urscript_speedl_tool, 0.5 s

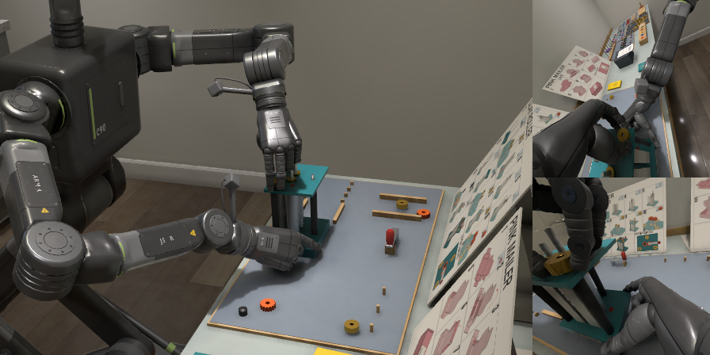R 6 795 1272, 24 64 73, 95 -1 -31, 67, tips 16 -8 124, 16 102 125, 6 45 63, -10 43 56, -22 42 51. L -23 653 1289, 1 100 1, -19 -1 98, 18, tips 16 -31 124, 24 -64 125, 7 -64 125, -10 -40 59, -21 -40 54. Base. Camera 821, -3 45 89, 100 6 0

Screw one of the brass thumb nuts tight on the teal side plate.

speedl(in_tool([0.000, 0.000, 0.000, 0.00, 0.00, 0.00]), a=5) # right
rq_move(117) # right
set_thumb([0.000, 0.000, 0.000]) # right
set_index([0.000, 0.000, 0.000]) # right
set_middle([0.000, 0.000, 0.000]) # right
set_ring([0.000, 0.000, 0.000]) # right
set_little([0.000, 0.000, 0.000]) # right
speedl(in_tool([-0.001, -0.001, -0.001, 0.01, 0.00, 1.08]), a=5) # left
rq_move(210) # left
set_thumb([0.001, 0.024, 0.006]) # left
set_index([0.002, -0.015, 0.004]) # left
set_middle([0.000, -0.013, 0.005]) # left
set_ring([0.000, 0.001, 0.000]) # left
set_little([-0.001, 0.001, 0.000]) # left
set_base([0.000, 0.000, 0.000])
